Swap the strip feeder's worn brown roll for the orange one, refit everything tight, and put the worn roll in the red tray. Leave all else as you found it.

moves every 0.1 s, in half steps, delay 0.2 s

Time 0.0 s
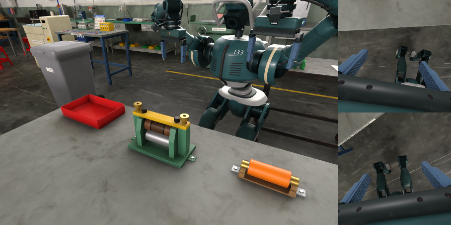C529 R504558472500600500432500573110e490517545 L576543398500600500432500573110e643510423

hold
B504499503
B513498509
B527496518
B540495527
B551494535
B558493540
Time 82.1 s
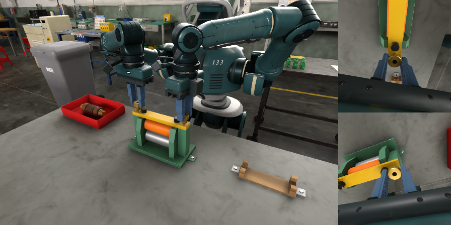C529 R473574392500600499435500576026e441536459 L509573371500600500580500560026e583516386

R498500501500624500500 L500500500498622501500
R498500501499624498500 L500500500499624503500e505522481
R498500501499624498500 L500500500501624502500
R498500501500622500500e509476508 L500500500499622503500
R498500501502622499500 L500500500499622503500
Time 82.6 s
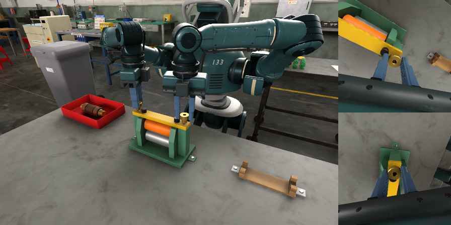C529 R473574392500600499540501592026e442531461 L509573371500600500589500454026e584523381

R499500503502624499500 L500500500500622500500
R499500503502624499500 L500500500500624500500e499522487
R499500503502622499500 L500500500500624500500
R499500503502622499500e518472508 L500500500500624500500
R499500503502624499500 L502500499500622500500
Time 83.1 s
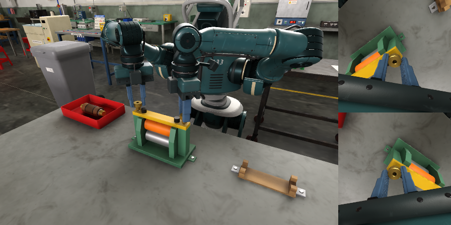C529 R473574392500600499600500504026e445525463 L509573371500600500497500400026e584529377

R499500503502624499500 L502500499499622503500e501518490
R499500503502624499500 L502500499498622501500
R499500503502624499500 L500500500498624501500
R499500503502622499500 L500502500498624501500
R501500502502622499500e529470506 L500502500498622501500e496516493
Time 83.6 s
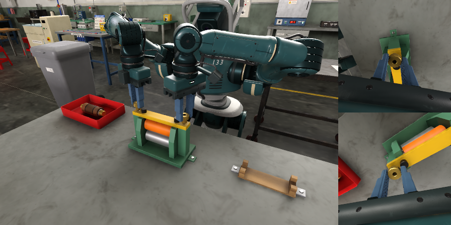C529 R472574392500600499547499412026e450519465 L509573371500600500409500459026e583535374

R500500500503624501500 L500502500498622501500
R500500500503624501500 L500502500498624501500
R500500500502616499500 L500502500500616500500
R500500500500572500500 L500502500500574500500
R500500500500528500500
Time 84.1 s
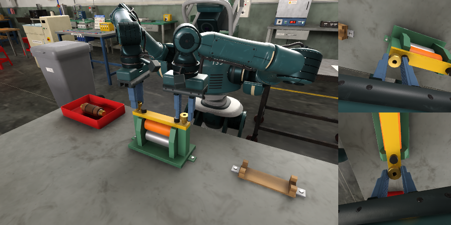C529 R472574392500600499441499419026e457511466 L509573371500600499423500564026e582540372

hold
L500500500500500500500
hold
R500500500500490500510 L500500500500492500510e504492502
R500500500500450500500 L500500500500450500500e509470511
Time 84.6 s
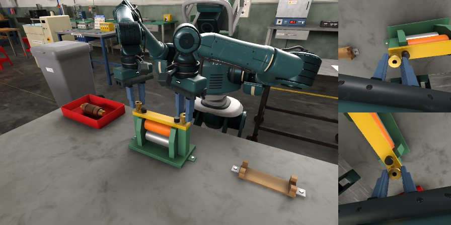C529 R472574392500600499425499434026e458511466 L509573371500600499439500579026e582540372

R500500500500404500500 L500500500500406500500
R498500501500382500500 L500500500500382500500e509472511
R500500500500378500500 L500500500503378501500
R500500500500378500500 L500498500503376501500
R500500500500378500500e480524493 L500500500500378500500e504478511
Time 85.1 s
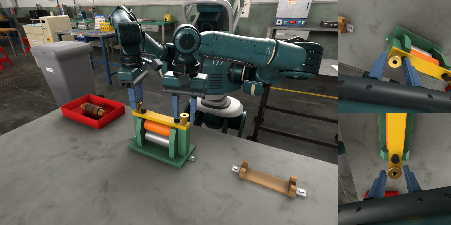C529 R472574392500600499495499400036e452516465 L509574371500600500401500512036e584534374

R500500500498376501500 L500500500499378498500
R500500500498376501500 L500500500500378500500
R500502500500378500500 L500500500502376499500e503478512
R500502500500378500500 L500500500502376499500
R500500500500378500500e487520494 L500498500500378500500
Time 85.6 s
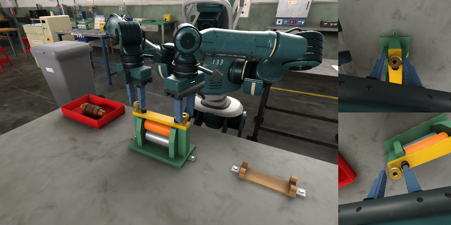C529 R472574392500600500588500452036e447523463 L509574371500600500446500416036e584528377

R500500500500376500500 L500500500500378500500
R502500499500376500500 L500500500500378500500
R500500500500378500500 L500500500500376500500
R500500500498378501500e493518495 L498498501500376500500
R500500500498378501500 L500500500502378499500
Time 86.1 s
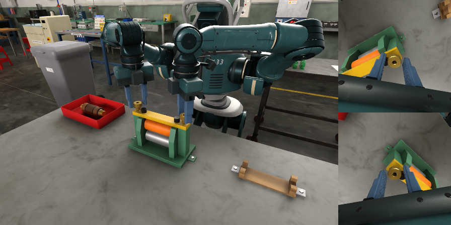C529 R472574392500600500581500558036e443529461 L509574371500600499552500415036e584522381

R500500500500376500500 L500500500502378499500
R500500500500378500500 L500500500500378500500
R500500500500378500500e494516494 L500500500500378500500e494470526
R501500502500376500500 L500498500502376499500
R501502502501376502500 L500498500502376499500
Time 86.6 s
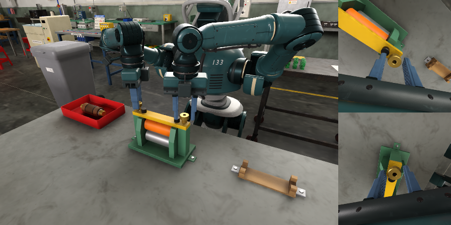C529 R472574392500600499484501599036e441534460 L509574371500600500600500509036e584516386

R500502500501378502500 L500500500500378500500e494482517
R500500500500378500500 L500500500500378500500e496492509
R500498500500384500464 L500500500502386499464
R500500500500426500500 L500500500502426499500
R500500500500472500500
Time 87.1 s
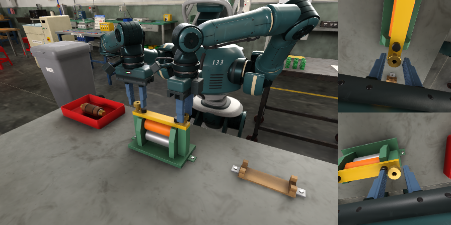C529 R473574393500600499405500530036e440539458 L509574371500600500537500593034e582512391

L500500500500496500500
R500500500500508500500e500492504 L500500500500508500500
R500500500500550500500e503484505 L500500500500550500500
R500500500500596500500 L500500500500596500500
R500500500500620500500 L500500500498618501500
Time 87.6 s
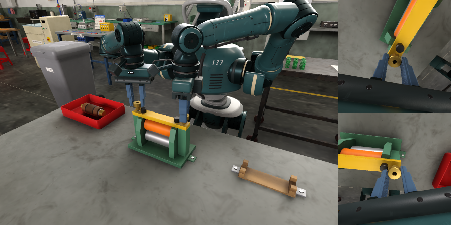C529 R473574393500600499405500532026e440538458 L509574371500600500538500592027e582512391

R498500501500622500500 L500500500498622501500
R498500501500622500500 L500500500498624501500
R498500501500622500500e505480509 L500500500498622501500
R498500501500624500500 L500500500498622501500
R498500501500624500500 L500500500499624503500e505524481
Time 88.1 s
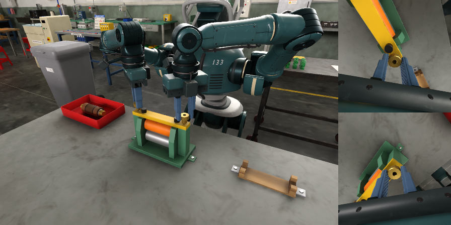C529 R473574392500600499484501599026e442534459 L509574371500600500600500508027e584519383

R498500501500624500500 L500500500501624502500
R497500502500624500500e508476509 L500500500501622502500
R497500502500624500500 L500500500499622503500
R498500504500622500500 L500500500499622503500
R499500503502622499500e512476509 L500500500500624500500e500522488
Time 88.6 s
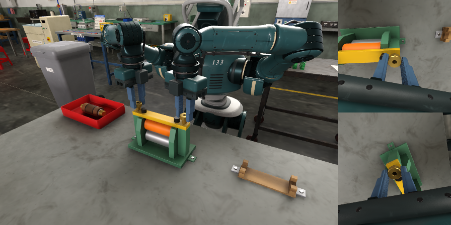C529 R473574392500600499583500556026e443529461 L509574371500600499551499414027e584526379

R499500503502624499500 L500500500500624500500
R499500503502624499500 L500500500500624500500
R499500503502622499500 L500502500500622500500
R499500503502624499500e520472507 L500502500500622500500e499518491
R499500503502624499500 L500502500500622500500
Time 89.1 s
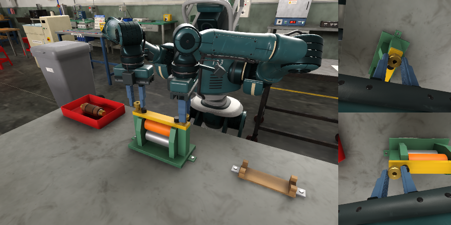C529 R472574392500600499587499451026e447523463 L509574371500600500445500417027e584532375

R501500502502622499500 L500502500500624500500
R501500502502622499500 L500502500499624503500
R501500502502624499500 L500502500499624503500e500516493
R501500502502622499500 L500502500500622500500
R500500500502622499500e533470504 L500502500500622500500
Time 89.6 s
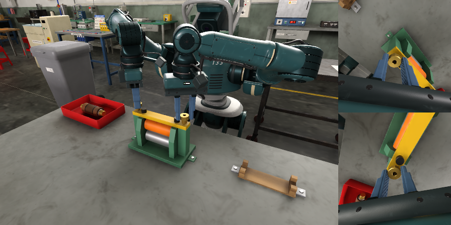C529 R472574392500600499493499400026e452516465 L509574371500600500401500514027e583537373

R500500500502616499500 L500502500500616500500
R500500500502574499500 L500502500500574500500
R500500500501520502510 L500502500500520500510e504494502
R500500500501454502500 L500502500500456500500e510472510
R500500500500404500500 L500500500500406500500
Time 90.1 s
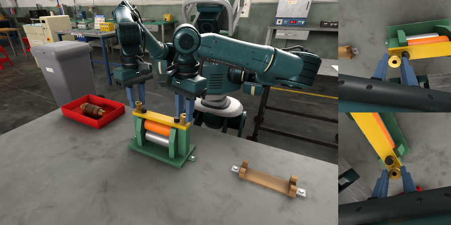C529 R472574392500600499427499432026e458511466 L509574371500600500437500578027e582539372

R500500500500382500500 L500498500500380500500
R500500500500378500500 L500500500500376500500e508478509
R500500500500376500500 L500500500500376500500
R498500501500376500500 L500498500500378500500
R500502500500376500500e483522494 L500500500502378499500e504478511
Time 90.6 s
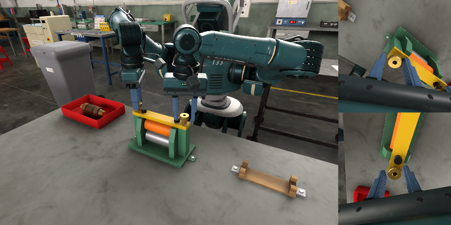C529 R472574392500600499517499402036e451518465 L509574371500600499401500489037e584533375

R500500500500378500500 L500500500500376500500
R500500500498378501500 L500498500500376500500
R500500500498378501500 L498500501500378500500
R502500499500378500500 L500500500500378500500e502474515
R500500500500378500500 L500500500500378500500
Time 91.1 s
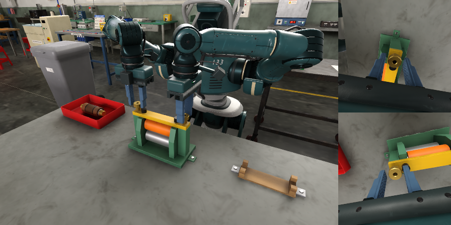C529 R472574392500600499596500473036e446525463 L509574371500600499466500406037e584528378

R500500500500376500500e490520494 L500498500500376500500
R500502500500376500500 L500500500502376499500
R500500500500376500500 L500498500500376500500
R500500500500378500500 L500500500500378500500
R500500500500378500500e494516494 L498500501500378500500
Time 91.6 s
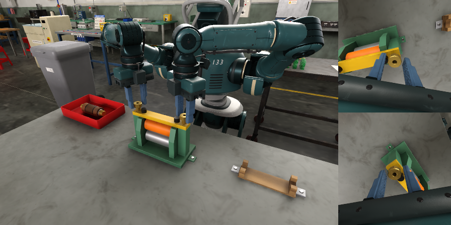C529 R473574392500600499567500575036e443531461 L509574371500600500570500428037e584521382

R500502500498378501500 L500500500502378499500
R500500500498376501500 L500500500500376500500
R500500500500376500500 L500500500500376500500
R500500500501376502500 L500500500500378500500
R500502500501378502500e497514495 L500498500502378499500
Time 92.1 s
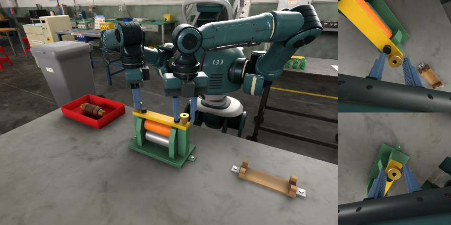C529 R473574392500600499462501593036e441536459 L509574371500600499595500532037e583515387

R500500500500378500500 L500500500502376499500
R500500500500386500464 L500498500500384500463
R500500500500426500500 L500500500500426500500
R500500500500470500500
hold
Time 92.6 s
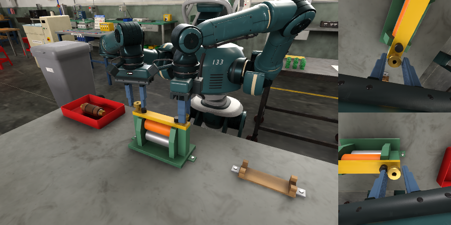C529 R473574392500600499402500520027e440540457 L509574371500600499526501596028e581509394

hold
hold
R500500500500552500500 L500502500500550500500e509520476
R500500500500600500500e504480507 L500502500500600500500e516538456
R498500501500622500500 L500502500500622500500
R498500501500622500500 L500502500500622500500
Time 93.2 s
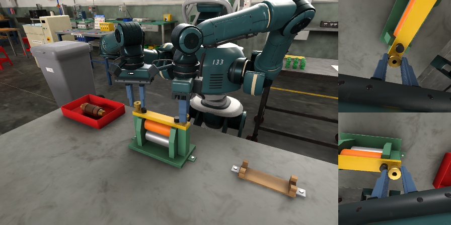C529 R473574392500600499409500541027e440538458 L509574371500600499547501588027e582513390

R498500501500624500500 L500502500500622500500
R498500501502624499500 L500502500501624502500
R498500501502624499500e507478508 L500502500499624503500
R498500501500624500500 L500502500499624503500
R498500501500622500500 L500502500498624501500e504518486
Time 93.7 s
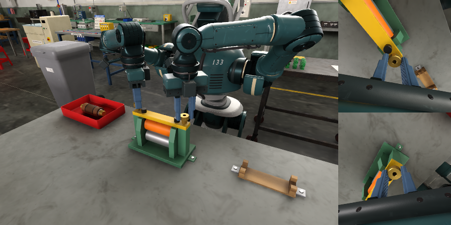C529 R473574392500600499496501600027e442534460 L509574371500600500600500497027e584521382

R498500501500622500500 L500502500498624501500
R498500501500624500500 L500502500501624502500e502518487
R498500501502624499500 L500502500500622500500
R499500503502624499500e514472508 L500502500500622500500
R499500503503624501500 L500502500500624500500
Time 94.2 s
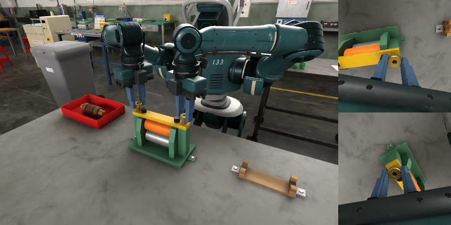C529 R473574392500600499588500547027e443529462 L509574371500600499541499409027e584526379

R499500503503622501500 L500502500501624502500
R499500503502622499500 L500502500501622502500e500522488
R499500503500622500500 L500502500498622501500
R499500503500624500500e521470509 L500502500498624501500
R499500503502624499500 L500502500500624500500
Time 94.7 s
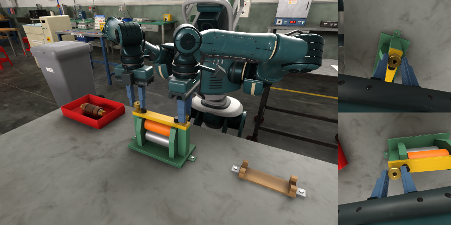C529 R472574392500600499581499441026e447522464 L509574371500600500436500423027e584532375

R500500500502624499500 L500502500500624500500
R500500500502624499500 L500502500498624501500e500516493
R500500500502622499500 L501502502498622501500
R500500500503622501500 L501502502500622500500
R500500500503616501500 L501502502500616500500
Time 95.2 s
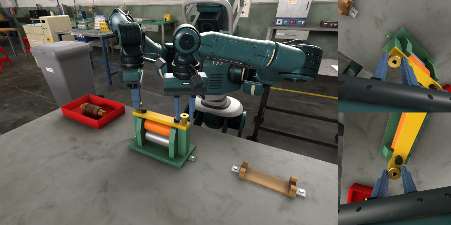C529 R472574392500600499482499402026e453515466 L509574371500600499403500524027e583537373

R500500500501574502500 L501502502500574500500
R500500500500520500510e510492501 L501502502502520499510
R500500500500454500500 L501502502502456499500e502490503
R500500500500404500500 L500502500500406500500
R498500501500382500500 L500498500500382500500
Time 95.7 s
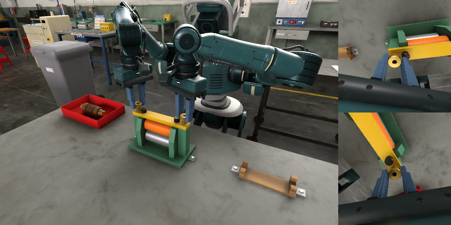C529 R472574392500600499429499429035e456512466 L509574371500600500434500575034e582539372

R498500501500378500500 L500500500500376500500
R500500500500376500500 L500500500500376500500e505478509
R500500500498378501500 L500500500501378502500
R500500500498378501500e484520496 L500498500503378501500
R500500500500378500500 L500500500502376499500
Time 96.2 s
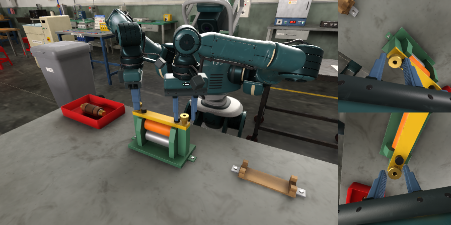C529 R472574392500600500529500404036e449520464 L509574371500600499402500478037e584534374

R502500499500376500500 L500500500502376499500e503476512
R500500500500376500500 L498500501500376500500
R501500502500376500500 L500498500500378500500
R500500500500378500500e488520495 L500500500500378500500
R500502500500378500500 L500500500500376500500
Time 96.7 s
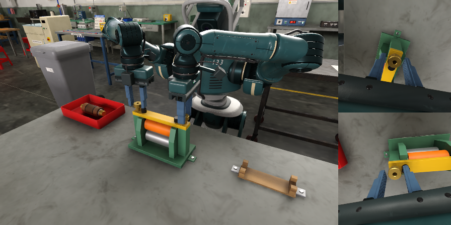C529 R473574392500600500599500484036e445526462 L509574371500600500477500403037e584529377

R500500500498376501500 L500500500502376499500e501472518
R500500500500376500500 L500500500502376499500
R500500500500378500500 L500498500500378500500
R500502500500378500500e493518495 L500500500500378500500
R500500500500378500500 L500500500502378499500
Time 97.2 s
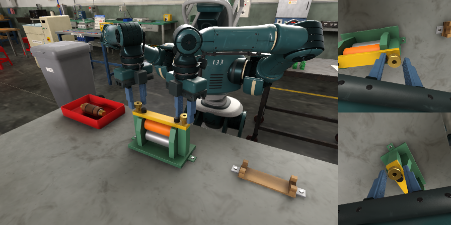C529 R472574392500600500558500582036e442532460 L509574371500600500578500437037e584522381

R500500500500376500500 L500500500502376499500
R500500500500376500500 L500498500502378499500e494470526
R500500500500376500500 L500500500500376500500
R500500500498378501500e497514495 L500498500500376500500
R500502500498378501500 L500500500502378499500
